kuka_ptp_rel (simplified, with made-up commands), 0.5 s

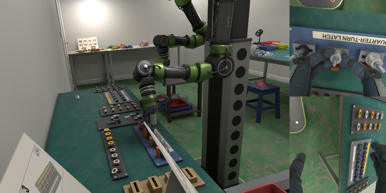R joints -8 -46 143 0 -107 3, 230 -204 122, 49 4 -87, 87 7 50, 126, tips 0 -74 146, 12 73 147, -12 73 147. L joints -5 -4 102 -36 -99 -93, 434 242 42, -2 -8 -100, 4 100 -8, 10, tips 0 13 146, 12 -14 146, -12 -14 146. Torso joints 702. Base. Camera 707 1006 450, -30 -90 -31, -94 33 -6

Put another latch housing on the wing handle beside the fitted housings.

R: PTP_REL {A1 13.65, A2 16.08, A3 -7.46, A4 9.33, A5 -1.13, A6 32.89}
R: GRIP(86.3)
R: SET_thumb({thumb_x 0.0, thumb_y 18.1, thumb_z 0.3})
R: SET_index({index_x 0.0, index_y -18.5, index_z 0.3})
R: SET_middle({middle_x 0.0, middle_y -18.5, middle_z 0.3})
L: PTP_REL {A1 0.87, A2 1.73, A3 8.83, A4 -1.65, A5 -7.83, A6 -7.43}
L: GRIP(22.0)
L: SET_thumb({thumb_x 0.0, thumb_y 13.7, thumb_z 2.3})
L: SET_index({index_x 0.0, index_y -12.4, index_z 2.3})
L: SET_middle({middle_x 0.0, middle_y -10.9, middle_z 1.5})
